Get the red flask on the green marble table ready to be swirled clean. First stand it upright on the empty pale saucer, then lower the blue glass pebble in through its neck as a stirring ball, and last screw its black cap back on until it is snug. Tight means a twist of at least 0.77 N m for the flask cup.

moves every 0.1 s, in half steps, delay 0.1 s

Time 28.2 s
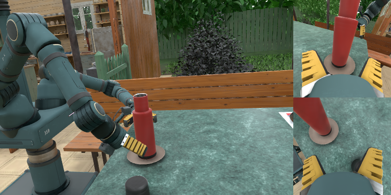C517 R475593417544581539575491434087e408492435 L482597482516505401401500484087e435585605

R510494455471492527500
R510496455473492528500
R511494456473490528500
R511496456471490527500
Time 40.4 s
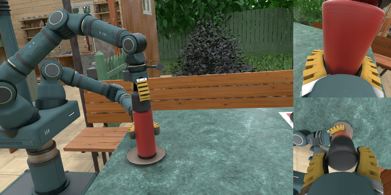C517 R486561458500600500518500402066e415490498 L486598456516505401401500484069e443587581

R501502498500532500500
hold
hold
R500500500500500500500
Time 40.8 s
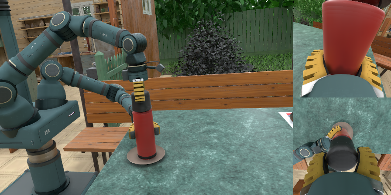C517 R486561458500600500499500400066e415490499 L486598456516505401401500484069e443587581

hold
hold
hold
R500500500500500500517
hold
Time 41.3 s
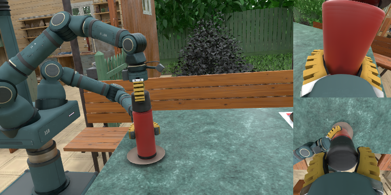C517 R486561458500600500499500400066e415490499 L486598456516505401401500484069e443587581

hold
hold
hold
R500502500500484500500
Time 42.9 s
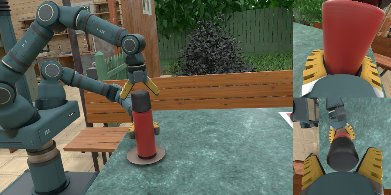C517 R485562459501600500595500532087e410480480 L486598456516504401401500484069e443587581

R500500500500390500500
R500500500500390500500
R500500500500390500500e495496468
R499500497500388500500
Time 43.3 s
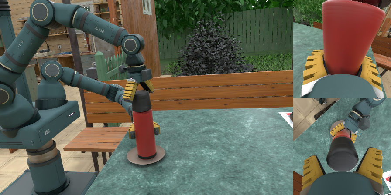C517 R485562459500600500553500585087e409479474 L486598456516504401401500484069e443587581

R499500497500388500500
R501500498500390500500
R500498500500388500500
R500500500500390500500
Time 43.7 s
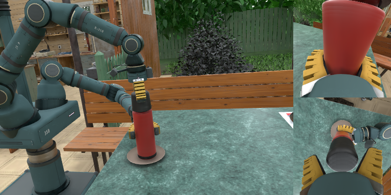C517 R485562458500600500477500597087e408479467 L486598456516504401401500484069e443587581

R501500498500390500500
R501500498500392500500e500504475
R502500501500394500500
R502500501500424500500
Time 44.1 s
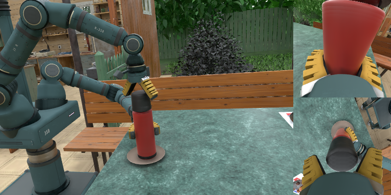C517 R485562458500600500415500553087e407479460 L486598456516505401401500484069e443587581

hold
hold
R499500502500500500500
hold
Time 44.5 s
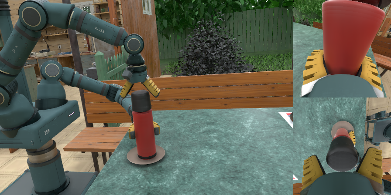C517 R485562458500600500402500522087e407480458 L486598456516504401401500484069e443587581

hold
R500500500500484500500
R500500500500464500460
R501500498500466500460
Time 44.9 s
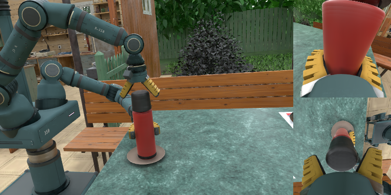C517 R485562458500600500401500510087e407480457 L486598456516504401401500484069e443587581

R500500500500482500460
R500500500500496500460
R500500500500500500460
R500500500500500500490
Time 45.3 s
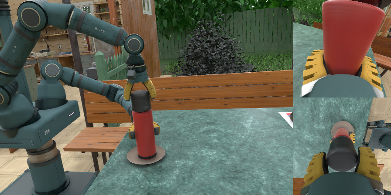C517 R485562458500600500400500503067e407480456 L486598456516504401401500484069e443587581

R500500500500502500490
R499500502500518500490
R500500500500540500500
R500500500500570500500
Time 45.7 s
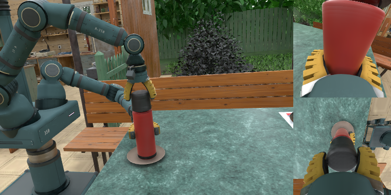C517 R485562458500600500401500516067e407480457 L486598456516504401401500484069e443587581

R500500500500594500500
R500500500500610500500
R500500500500614500500
R500500500500612500500e503498539
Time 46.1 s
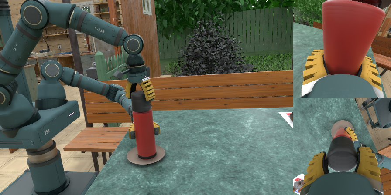C517 R485562458500600500435500576067e408479462 L486598456516505401401500484069e443587581

R500500500500612500500
R500500500500612500500
R500500500500612500500
R500500500500612500500
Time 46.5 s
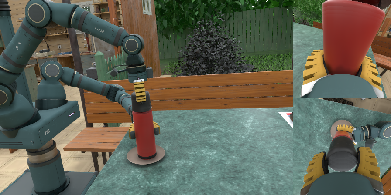C517 R485562458501600500509500600067e408479470 L486598456516505401401500484069e443587581

R500502500500612500500
R500502500502612501500
R501502498502612501500e510508543
R500502500500614500500
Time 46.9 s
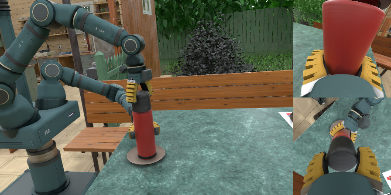C517 R485562458501600500571499571066e409479475 L486598456516505401401500484069e443587581

R500502500499612502500 L501500503500500500500
R500502500499610502500
R499502497500610500500
R500502500500592500500
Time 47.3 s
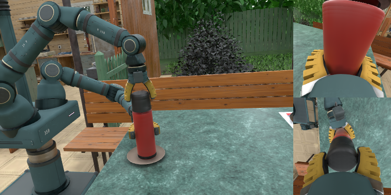C517 R485562458500600500600500500066e411482484 L486598456515505401401500485069e443587581

R500502500500572500500
R500502500500542500500
hold
hold
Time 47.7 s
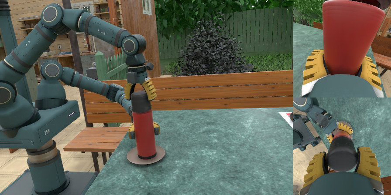C517 R485562458500600500590500457066e412484489 L486598456515504401401501485069e443587581

R498502499500500500500
R498506499
R500512500
R501516498
R501522498
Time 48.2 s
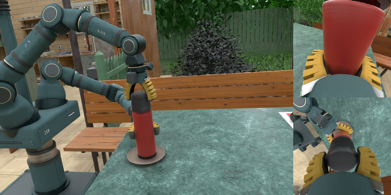C517 R485563458500600500590499457066e412484489 L486598456516504401401501484069e443587581

R499528497500512500500
R499532497500526500500
R498532499501530503500
R499532497501526503500
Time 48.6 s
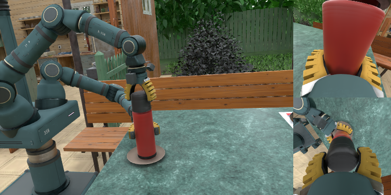C517 R485563458501600499585499447066e413485490 L486598457516504401401500484069e443587581

R499534497500524500500
R499536497500522500500
R498536499499522502500
R501536498501522503500
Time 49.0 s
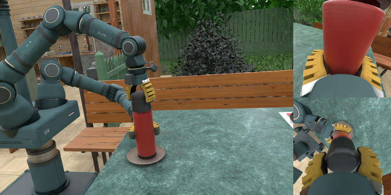C517 R485564458501600499576499435067e414486491 L486598457516504401401501484069e443587581

R500536500501524503500
R499536497501524503500
R498536499499524502500
R499536497499524502500
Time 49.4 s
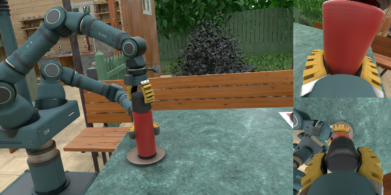C517 R485565458500600500567499426067e414486492 L486598457516504401401500484069e443587581

R500538500499520502500 L501500498
R500538500501516503500
R500538500501512503500
R498538499502512501500
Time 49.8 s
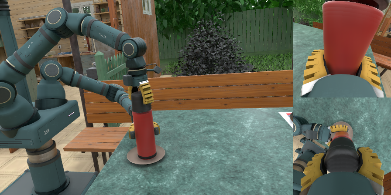C517 R485565458501600499558499419067e415487493 L486598457515505401401500485068e443587581

R498538499501512503500
R500538500501512503500
R500538500501512503500
R498538499501512503500
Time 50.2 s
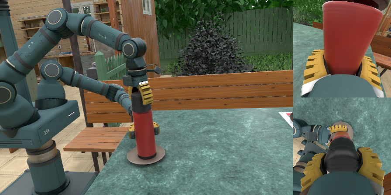C517 R485565458501600499554499416067e415488493 L486598457515505401401501485068e443587581

R498540499501512503500
R500540500501512503500
R500540500501512503500
R500540500501514503500
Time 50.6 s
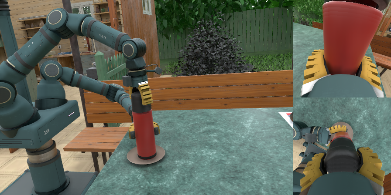C517 R485566458501600499550499413068e415488494 L486598457515505401401501485068e443587581

R498540499501514503500
R498540499501512503500
R500540500501512503500
R500540500501514503500
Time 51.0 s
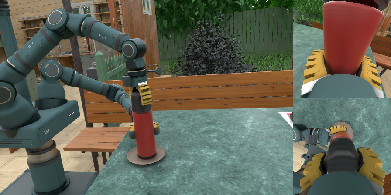C517 R485566458501600499546499411068e415488494 L486598457515505401401501485068e443587581

R500540500501514503500
R498540499501514503500
R500540500501514503500
R500540500501514503500
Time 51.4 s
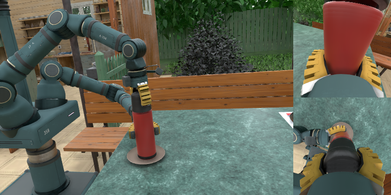C517 R485566458501600499541499409068e415488495 L486598457514505401401501486068e443587581

R500542500501514503500
R500540500501514503500
R500540500501512503500
R500540500501512503500
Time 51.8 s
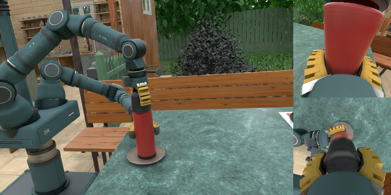C517 R485566458501600499536499407068e415489495 L486598457515505401401500485068e443587581

R500542500501518503500
R500542500501524503500
R500540500501526503500
R501542503502526504500 L503504495500498500490
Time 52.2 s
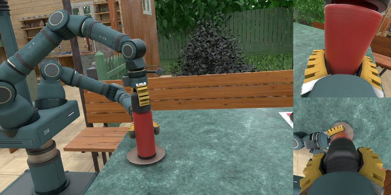C517 R485566458501600499529499404068e415489496 L486598457515505401401500485068e443587581

R501542503502526504500 L503504495500498500490
R501542503502528504500 L504504493500498500490
R499542502501522503500 L504504493500498500490
R501542503501518503500
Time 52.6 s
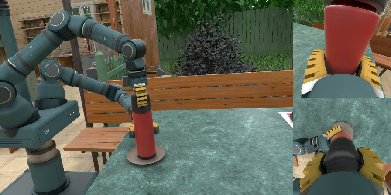C517 R485566458501600499513499401068e416490497 L485598457515505401401500485067e443587581

R504504498500500500500 L504504498500500500500
hold
hold
hold
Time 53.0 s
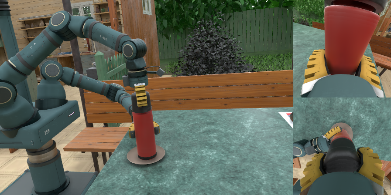C517 R486566457501600499512499401068e415490497 L486598457515504401401500485067e443587581

hold
R501502498500500500500
hold
hold
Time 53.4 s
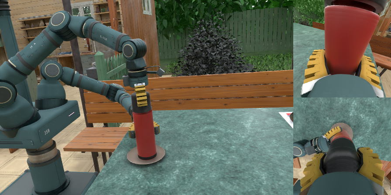C517 R486566457502600499512499401068e415490497 L486598457515504401401500485067e443587581

hold
R500500500
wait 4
R500500500500500500510 L500504500502500501518
hold
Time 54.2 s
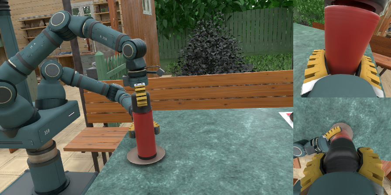C517 R486566457502600499511499401069e415490497 L486598457514504401401500486067e443587582

hold
hold
hold
hold
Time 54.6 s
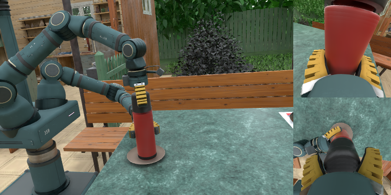C517 R486566457502600499511499401086e415490497 L486598457514505401401500486067e443586582

hold
hold
hold
hold
